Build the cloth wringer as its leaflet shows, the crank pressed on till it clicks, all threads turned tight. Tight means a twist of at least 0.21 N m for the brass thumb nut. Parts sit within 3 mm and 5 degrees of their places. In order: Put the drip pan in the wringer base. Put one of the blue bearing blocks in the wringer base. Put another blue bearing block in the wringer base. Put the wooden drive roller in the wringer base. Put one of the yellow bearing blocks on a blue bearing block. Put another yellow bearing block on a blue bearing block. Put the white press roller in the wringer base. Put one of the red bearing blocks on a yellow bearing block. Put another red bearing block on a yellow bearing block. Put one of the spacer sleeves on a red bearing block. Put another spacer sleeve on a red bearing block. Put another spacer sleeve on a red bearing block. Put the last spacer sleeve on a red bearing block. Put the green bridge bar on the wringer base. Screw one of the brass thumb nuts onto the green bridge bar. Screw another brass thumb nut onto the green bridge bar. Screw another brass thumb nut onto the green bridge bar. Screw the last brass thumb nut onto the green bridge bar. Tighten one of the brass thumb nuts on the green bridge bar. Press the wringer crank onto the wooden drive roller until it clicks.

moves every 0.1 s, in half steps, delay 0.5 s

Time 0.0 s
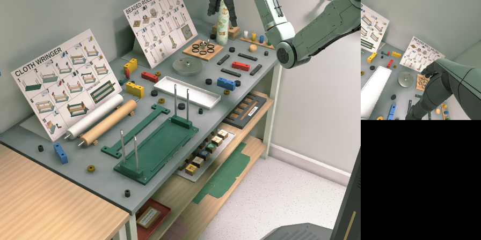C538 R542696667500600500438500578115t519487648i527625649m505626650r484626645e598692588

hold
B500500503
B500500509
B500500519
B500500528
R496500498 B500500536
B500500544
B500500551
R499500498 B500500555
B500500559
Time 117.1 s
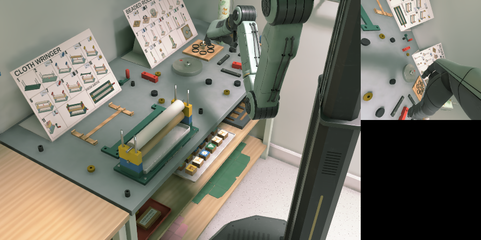C538 R544725662524585547412500547065t519499648i519613650m507553590r487548580e569724555

R550522581513496494500
R544546570512498495500
R529572546510500497500
R512594521
R500604506
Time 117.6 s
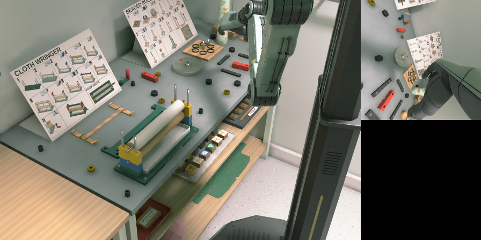C538 R560725686529577556411500545065t519499648i519613650m507553590r487548580e572720569

R497604500
R496586498
R497566497
R496536495
hold
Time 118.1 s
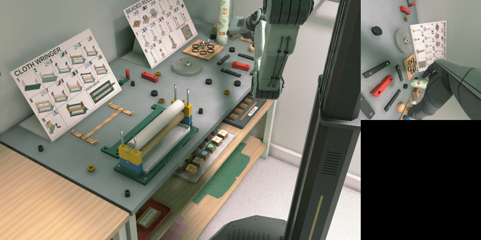C538 R570740703530571563410500544065t519499648i519613650m507553590r487548580e575718574

hold
hold
R500520500
R500542500
R499550498
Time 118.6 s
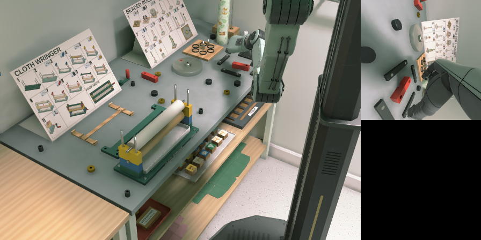C538 R570760703531571563410500544065t519499648i519613650m507553590r487548580e575719571

R499548498
R500540497
R502528499
R500514500
hold
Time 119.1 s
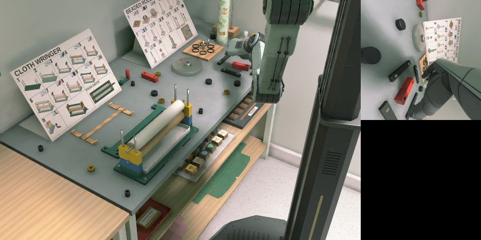C538 R570765702530571563410500544065t519499648i519613650m507553590r487548580e575719570

Rt501499500
hold
Rt501503500i500497500
Rt500506500i500494500
Rt500506500i500494500
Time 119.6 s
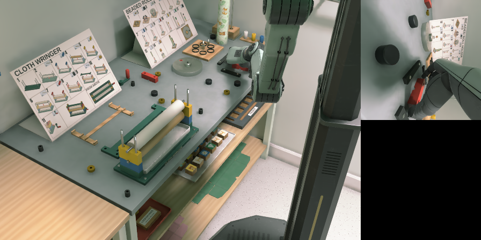C538 R570774702531571564410500544064t519499648i519613650m507553590r487548580e575719571

Rt500506500i500494500
Rt500505500i500494500
Rt500505500i500494500
Ri500496500m500500499r500500499
Rt500510500i501490500m501500497r500500497
Rt500515500i501485500m501500496r500500496
Rt501516500i502484500m500500496r500500496
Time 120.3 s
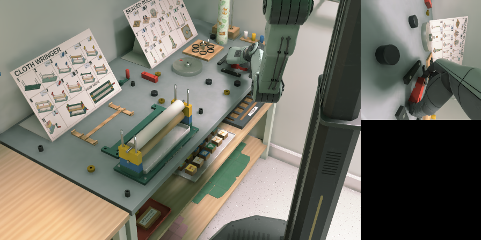C538 R570774702531571564410500544053t520507648i519605650m507553590r487548580e575719571

Rt501518500i501482500m500500496r500500497
Rt501518499m500500496r500500497
Rm500500496r500500497
Rm500500496r500501497
Rm500500496r500501497
R500496497
R491480486m500501497r500501497
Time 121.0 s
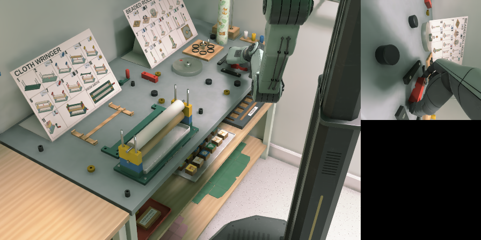C538 R570774702530571564410500544051t520508649i519604650m508553584r487549575e575719571

R482460473
R469448451
R456446432500502500500m500500499r500501499
R451448423500504500500
R449452420
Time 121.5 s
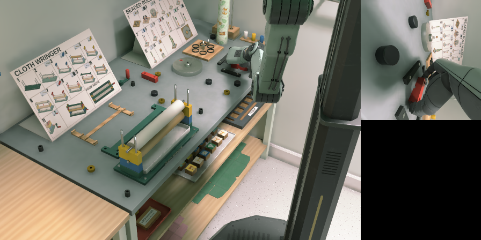C538 R570773702531571563410500544051t520508649i519604650m508553578r487550570e575719571

R448456416500502500500
R448456416500504500500
R445456416
R445458416500502500500
R448458416499504498500
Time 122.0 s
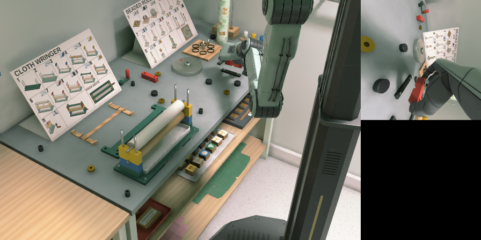C538 R559759685532571563411500545051t520508649i519604650m508554576r487551568e572724555

R446458415
R445458416500502500500
R445458416500502500500
R448458416498504501500
R449460418
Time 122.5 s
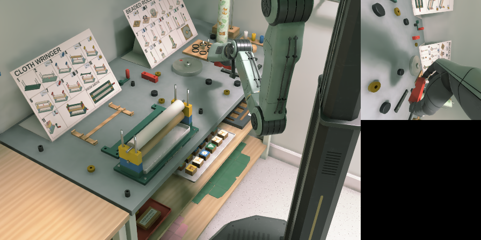C538 R545747661534571562412500548051t520508649i519604650m508554576r487551568e571726535

R448460423500502500500
R451462426500502500500
R452464428498502501500t499517499i502482499
R452464428497502500500
R453464429499502498500
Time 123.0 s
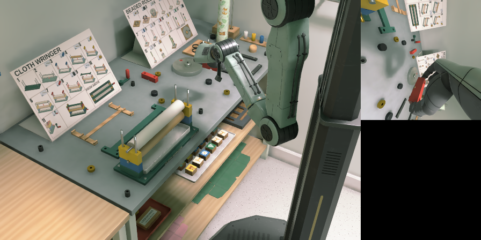C538 R530735638536571561414500550051t520508649i519604650m508554576r487551568e577725523

R453466429
R452466431498502501500
R453464429497504500500
R452462428499504498500
R452466431
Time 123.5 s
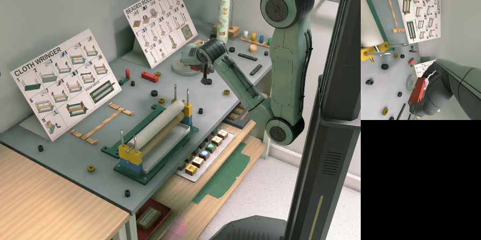C538 R517724617537570561415500552051t519508648i520603650m508554576r487551568e583725525

R458472441497502500500t502518499
R472480458
R487492482
hold
R498500501
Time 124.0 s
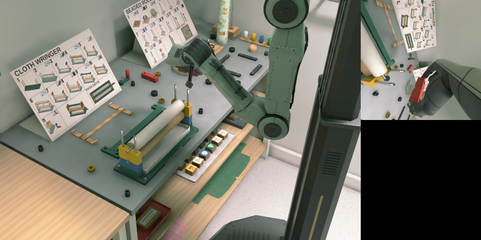C538 R505714597538570560416499554051t518508648i520603650m508554576r487551568e576726533

hold
hold
hold
hold
hold
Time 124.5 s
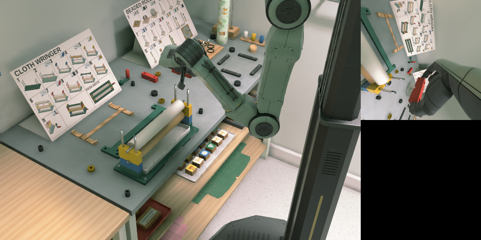C538 R500711590539571559417500555051t519508648i520603650m508554576r487551568e567726535

R499504498
R499516498e498518501
R500532500e497536500
R500542500e500544500
R498544501e502542499
R500538500e497540500
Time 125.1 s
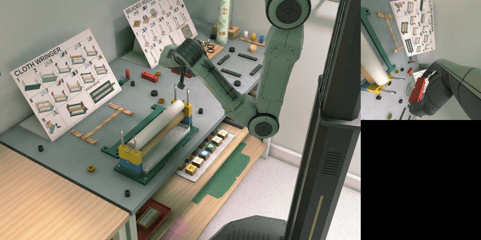C538 R500711590539571559416500555051t519508648i520603650m508554576r487551568e567726535

R500524500e496530501
R500508500
hold
hold
hold
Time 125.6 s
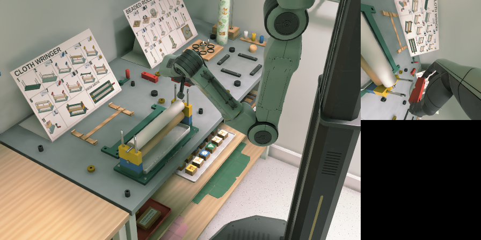C538 R500721590539571559416500555051t519508648i520603650m508554576r487551568e567734535

hold
R498502501503500500500
R495504504504500499500
R497506503
R498506501
R500508500
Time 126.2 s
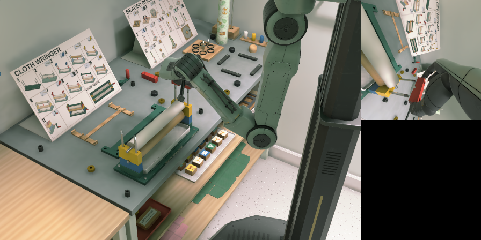C538 R500723590539571559416500555051t519508648i520603650m508554576r487551568e567738535

R501508502
R500508500
R500508500
R500508500
R500508500
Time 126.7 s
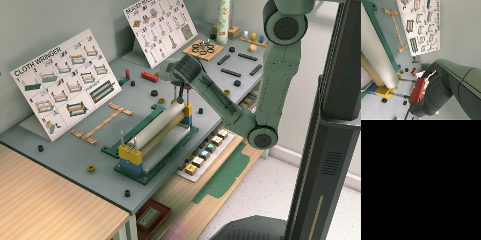C538 R499724591539570560416499555051t519508648i520603650m508554576r487551568e568738535

hold
R500502500
hold
hold
R500522500
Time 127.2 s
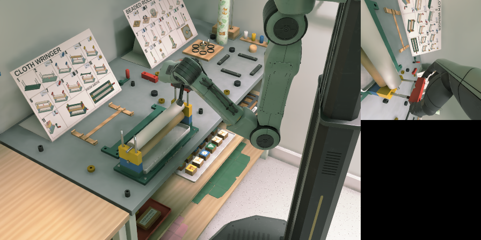C538 R499727591539570560416499555051t519508649i520603650m508554576r487551568e570738534

R500544500
R502558499
R500560500
R500550500
R500534500
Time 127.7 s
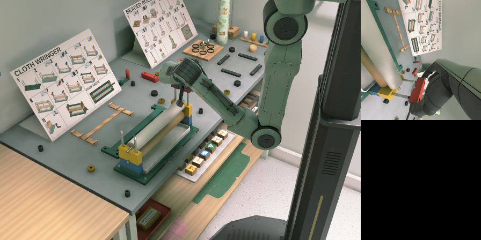C538 R499728591539570560416499555051t519508648i520603650m508554576r487551568e570738534

R500518500
hold
Rt503518499i501483499
hold
Rt502513500i500487500
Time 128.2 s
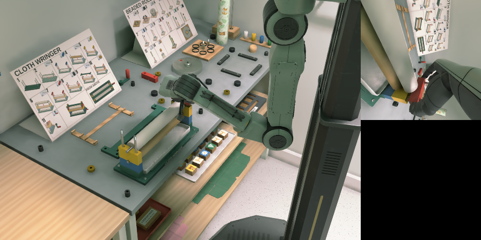C538 R499742591539570560417500555051t519508648i520603650m508554576r487551567e579738533

Rt500505500i500496500
R500502503t499500500i501500500r500500501
Rt500499500i501500500r500500501
Rt500499500i501500500r500501500
Rt500499500i500501500r500501500
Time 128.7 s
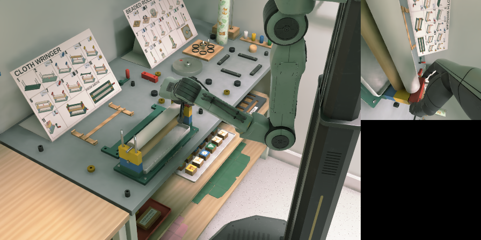C538 R499743591538569561416498555052t519508648i519603650m508554576r487551567e581738533

Rt500497500i500503500
Rt500494500i500507500m500499504r500500504
Rt500493500i499508500m500498508r500498506
Rm500498509r499498512
Ri500502500m500500508r499499511
R497498505m500501505r499500511
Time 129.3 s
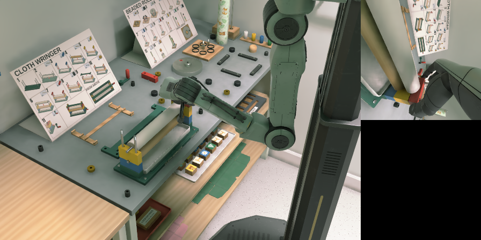C538 R499743591538569561416498555055t519505648i520605650m508554576r487551566e581738533

R496480508m500501503r500500510
R499456508t501501500m500500502r500502509
R500424503r500502503
R498404504498500501500r500501497
R491412526491500505500r500500495
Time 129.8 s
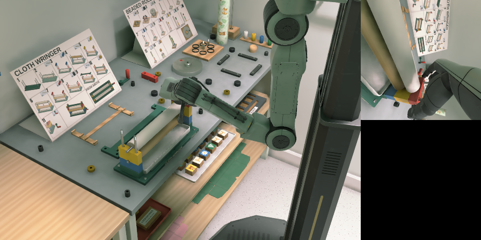C538 R500743590538569561416498555066t519498648i519614650m508551586r487547574e582738533

R481434552484502509500
R477472569479502512500
R475506573478502514500
R474524574479502515500
R472532579477500517500
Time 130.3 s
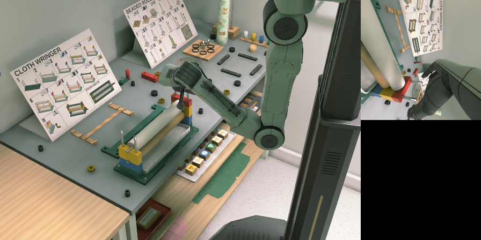C538 R499728592538570560416498554065t520499648i520614650m508552589r486549583e571738534

R472536584476500518500
R470540591474502519500
R468542592473502520500
R468542592471500522500
R468542592471502522500
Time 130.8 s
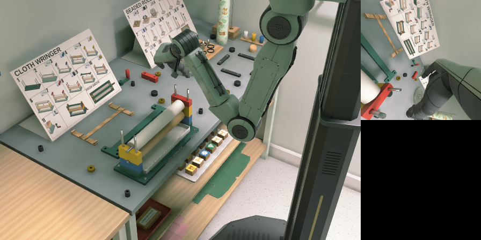C538 R492722609530584544417500556065t520499648i520614650m508552589r487548580e553736544

R468544592474502522500
R468544592474502522500
R471542587474502519500
R472540581477502519500
R474538572479502518500
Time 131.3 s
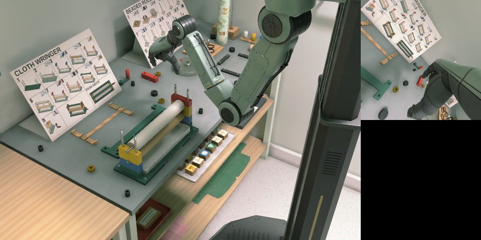C538 R483733633515597520417501556065t520499648i520614650m508552589r487548580e547732560

R476534565480502517500
R476532562482502515500
R478534555485502513500
R481532545488502510500
R482532541488502510500
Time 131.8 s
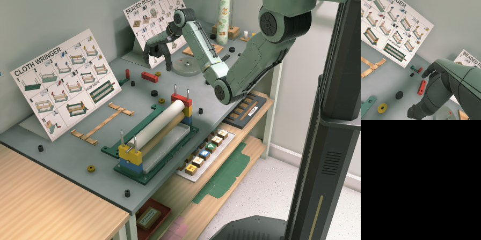C538 R474744657497600494418501557065t520499648i520614650m508552589r487548580e544723580

R483532538488502510500
R486540533491502508500
R489544525494502505500
R492532512495502504500
hold
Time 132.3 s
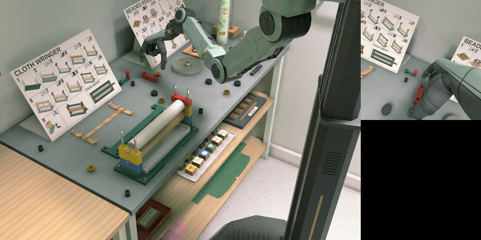C538 R468752673485596477418501558065t520499648i520614650m508552589r487548580e542711596

hold
hold
hold
hold
R502504499
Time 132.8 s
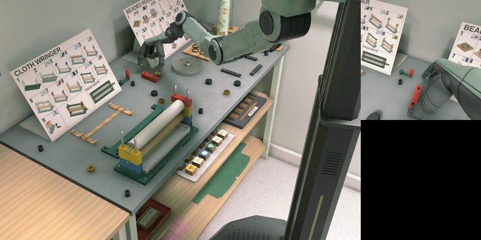C538 R465760681478592469419501558065t520499648i520614650m508552589r487548580e539700607

hold
hold
hold
R499518498502500499500
R497538497
